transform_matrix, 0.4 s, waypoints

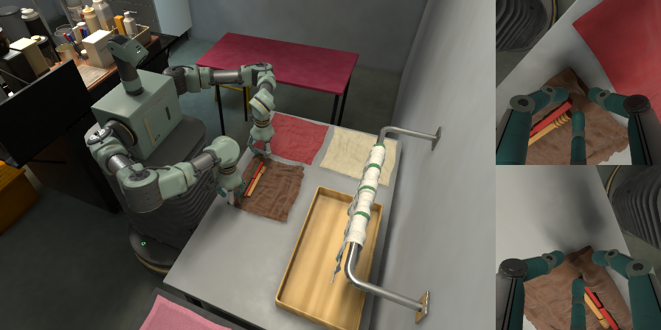R 457 -124 843, 0 0 -100, -52 86 0, 41, tips 0 -29 146, 25 15 147, -24 14 147. L 470 142 833, 0 0 -100, 19 98 0, 31, tips 0 23 147, 20 -12 146, -20 -12 146. Base. Camera 839 -732 1769, -31 61 -73, 91 41 -4
right matrix: -0.857 -0.515 0.002 0.457 -0.515 0.857 -0.001 -0.124 -0.002 -0.002 -1.000 0.843; gripper: 0.041; thumb: 0.000 -0.029 0.146; index: 0.025 0.015 0.147; middle: -0.024 0.014 0.147
left matrix: -0.981 0.194 0.002 0.470 0.194 0.981 0.000 0.142 -0.002 0.000 -1.000 0.833; gripper: 0.031; thumb: 0.000 0.023 0.147; index: 0.020 -0.012 0.146; middle: -0.020 -0.012 0.146
base: 0.000 0.000 0.000

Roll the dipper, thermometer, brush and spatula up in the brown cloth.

right matrix: -0.998 -0.059 -0.001 0.445 -0.059 0.998 -0.003 -0.122 0.001 -0.003 -1.000 0.819; gripper: 0.044; index: 0.026 0.015 0.147; middle: -0.026 0.015 0.147
left matrix: -0.981 0.195 0.002 0.469 0.195 0.981 -0.001 0.142 -0.002 0.000 -1.000 0.810; gripper: 0.032; middle: -0.021 -0.012 0.147
